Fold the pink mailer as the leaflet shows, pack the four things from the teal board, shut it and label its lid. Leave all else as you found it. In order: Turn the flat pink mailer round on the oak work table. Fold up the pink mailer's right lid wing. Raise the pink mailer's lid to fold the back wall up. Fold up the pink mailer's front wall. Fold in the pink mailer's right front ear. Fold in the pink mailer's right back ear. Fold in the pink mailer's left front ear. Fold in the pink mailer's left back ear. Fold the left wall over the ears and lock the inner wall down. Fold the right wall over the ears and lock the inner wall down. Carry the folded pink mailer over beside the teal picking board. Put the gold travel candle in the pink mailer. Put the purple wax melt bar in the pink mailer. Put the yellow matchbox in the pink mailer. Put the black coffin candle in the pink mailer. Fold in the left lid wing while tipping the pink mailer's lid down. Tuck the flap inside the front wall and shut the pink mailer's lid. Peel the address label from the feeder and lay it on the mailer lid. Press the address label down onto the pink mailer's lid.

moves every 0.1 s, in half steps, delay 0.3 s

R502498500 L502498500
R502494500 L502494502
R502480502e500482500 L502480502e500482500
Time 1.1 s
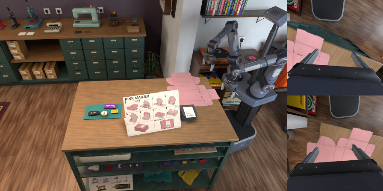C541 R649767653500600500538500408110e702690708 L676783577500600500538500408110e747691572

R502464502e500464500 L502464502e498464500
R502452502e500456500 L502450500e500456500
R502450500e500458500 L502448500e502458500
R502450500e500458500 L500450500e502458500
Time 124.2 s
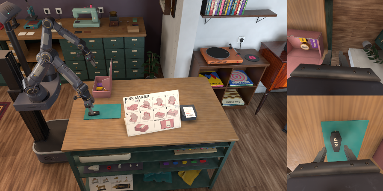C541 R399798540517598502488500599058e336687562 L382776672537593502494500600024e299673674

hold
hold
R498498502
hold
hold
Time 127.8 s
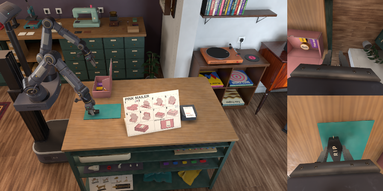C541 R399804541517599502489500599044e339689562 L382776672537593502494500600024e299672674

R476464625
R477468629500504500500
R482480626e463508579
R489488629
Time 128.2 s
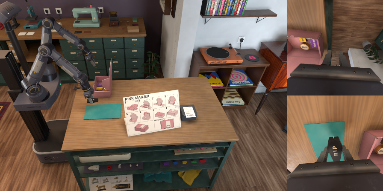C541 R395790562518598501492500600044e327682576 L382776672537593502494500600024e299673674

R507494627
R525502615
R546534576
R556570536
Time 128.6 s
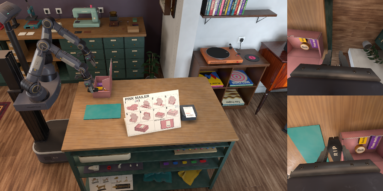C541 R392786590518598501494500600044e318682593 L382776672537593502494500600024e299673674

R538588507
R514588497e546550515
R501572496
R497558496
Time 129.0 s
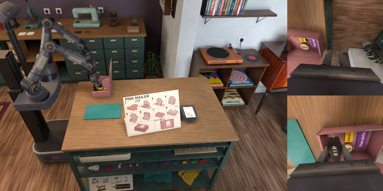C541 R400793608517598500494501600044e324693603 L382776673537593502494500600024e299673674

R499538496
R499518496500500500508
hold
hold
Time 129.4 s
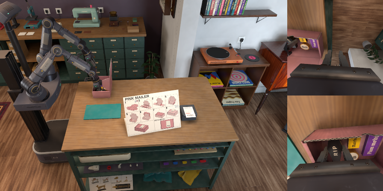C541 R402810608517598501494500600044e332701605 L382776672537593502494500600024e299672674

hold
hold
hold
hold
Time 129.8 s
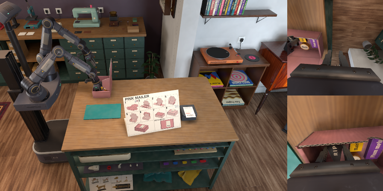C541 R403812608517598501494500600052e333703606 L382776672537593502494500600024e299673674

hold
R497498496
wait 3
L515480501497532496500
R496490499 L531462504493564493500
R485446499 L538454509492576491500
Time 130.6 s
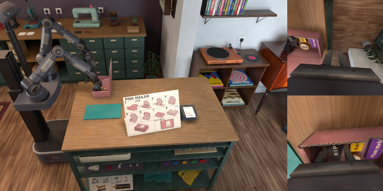C541 R402812607517598501494500600052e333702605 L382776672537593502494500600024e299673674

R475398497500500500497 L538454505492576489514
R472374491e435434482 L535456503492576489500
R472372483502500498500e434436475 L537456503490578490500
R483378467503492485497e431430453 L539462502490578490500
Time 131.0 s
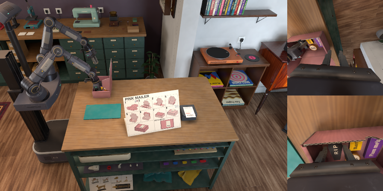C541 R401807607517598501494500600052e331699605 L388770674538591484531504595024e299675685

R491382447505482473500e428424427 L541466500492576489500
R499392435505478466497e431430410 L554468495494568491500
R505402434507476462500e439442398 L568468493495560493500
R513434454506482470497e465466425 L560480492495542495500
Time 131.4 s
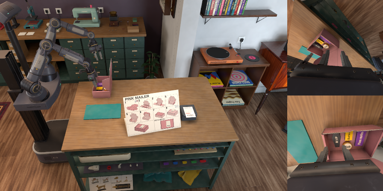C541 R397781604522597503492499600046e316684598 L396761675528587458577506563038e307683694

R518462480503490483500e491488463 L541490492497524496500
R522480498500496492500 L529496494499514496500
R521484502500496492500 L529496494499512496500
R521486502502496491500 L529496492500512498500
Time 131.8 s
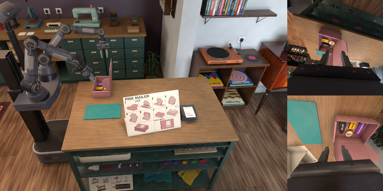C541 R398761592545589513475498597040e303671578 L409756674511583446597503524038e325697696

R522486500502496491500 L529496492500512498500
R522484498503496493497 L529498492500512498500
R520484500502494491500 L529498494498512498500
R516488501 L521498494498510498500
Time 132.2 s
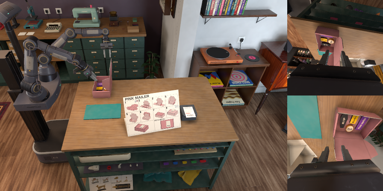C541 R403758592550585515472499596040e304671576 L416755673507583444599502514038e334706693

hold
L497498496
R496498499500500498500
hold
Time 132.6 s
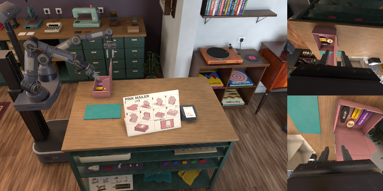C541 R408755592553583518469500595040e306671574 L422755672502582442600501506038e346722686

hold
hold
R498498498
R500500498 L495500497500498500508
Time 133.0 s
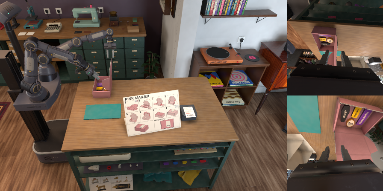C541 R408755592554582518469500595037e306671574 L422755672502582442600501505038e346722686

R512516500501498506500 L498516482501488506500
R527534501500498512500 L501534465502478512500
R535546501501498514500 L504548456502476512500
R536554507 L503556453500486508500
R528550509500500502463 L500552459500494502460
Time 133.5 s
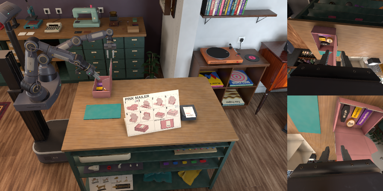C541 R409756592552583518468499595037e308672574 L423756670503582443600503509041e345719687

R515528505 L500530478500498500460
R502506500 L497504495500500500460
L496496499500500500460
hold
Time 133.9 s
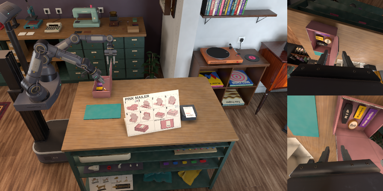C541 R417767593547587519468497595037e320678577 L424768661504583444598509520046e343715687

hold
hold
hold
L496500501500492500500
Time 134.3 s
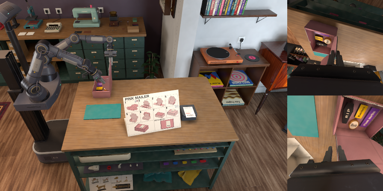C541 R417768593547586519468497595012e321679577 L424769660505583444597509521003e343715687

L491498498502476500500
R497498496500502498500 L485498495504458497500
R493500497499502496500 L476498493505448495500
R489500498500500492500 L472500491505442493500
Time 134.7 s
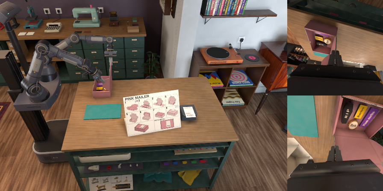C541 R417768594547586519467497594002e321679577 L424768660505583444597509522002e342714687

R487500496500500490500 L469500488504438489500
R485502497501500485500 L469502486502440487500
R481504498500500482500 L468506484501442484500
R479506498500500478500 L466508482498440478500
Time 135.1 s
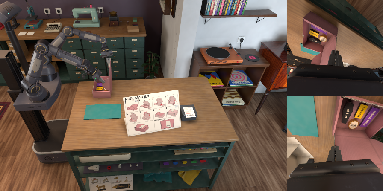C541 R417768594550585519467498594002e320678577 L420768659527583452583505555002e328696690

R475508499501500473500 L463514479495440475500
R474510501503508473500 L465516478493444475500
R475510507507526476500 L471516477489448476500
R476510515512542477500e486506574 L475516478487448478500e505488401
